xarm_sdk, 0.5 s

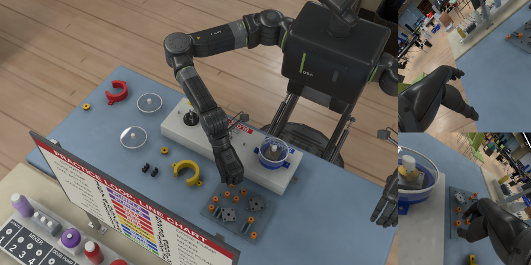R 525 -98 59, -1 0 -100, 49 87 -1, 13, tips 15 27 124, 15 67 125, 6 43 75, -10 40 66, -22 39 60. L 439 328 179, 0 0 -100, -100 0 0, 96, tips 15 12 123, 21 -106 124, 4 -106 125, -13 -107 122, -28 -104 102. Base. Camera 1130 148 1200, -50 -31 -81, -53 85 0
right.set_servo_cartesian([525.1, -97.6, 59.2, -179.6, -0.2, 151.0])
right.set_gripper_position(115)
right.move_thumb(15.2, 27.1, 124.4)
right.move_index(15.4, 66.9, 125.4)
right.move_middle(6.2, 43.5, 74.7)
right.move_ring(-10.0, 40.2, 65.8)
right.move_little(-21.7, 39.0, 59.9)
left.set_servo_cartesian([439.2, 328.0, 179.3, 179.9, 0.0, -89.9])
left.set_gripper_position(850)
left.move_thumb(15.1, 12.0, 123.1)
left.move_index(21.1, -105.7, 124.2)
left.move_middle(4.0, -106.2, 125.3)
left.move_ring(-12.5, -106.9, 121.5)
left.move_little(-28.1, -104.4, 102.2)
base.move(0.0, 0.0, 0.0)

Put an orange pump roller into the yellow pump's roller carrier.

right.set_servo_cartesian([528.4, -92.6, 45.3, -180.0, -0.2, 150.5])
right.move_thumb(15.0, 27.2, 124.4)
right.move_index(15.3, 67.1, 125.4)
right.move_middle(6.1, 43.6, 75.1)
right.move_little(-21.5, 39.0, 60.1)
left.set_servo_cartesian([439.2, 328.0, 179.4, 179.9, -0.1, -89.9])
base.move(0.0, -0.1, 0.0)
